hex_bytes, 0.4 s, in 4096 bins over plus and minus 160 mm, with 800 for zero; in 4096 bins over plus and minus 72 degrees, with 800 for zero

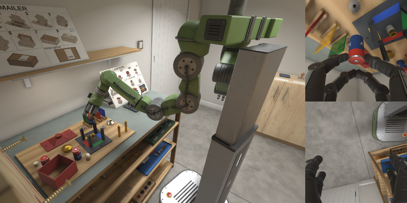R 605 545 1135, 0 100 0, -76 0 -65, 126, tips 18 -74 147, 18 74 147, -18 74 147, -18 -74 147. L -357 506 756, -52 84 -14, 25 0 -97, 27, tips 18 22 146, 18 -21 146, -18 -4 146, -18 6 146. Base. Camera 635, 1 48 88, 100 -3 0

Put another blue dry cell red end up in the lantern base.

7FE7FC802800800800000800800800800800800800800800800800800B3258F59180381A7FEE7B800800800800800800800800800800800800800800800
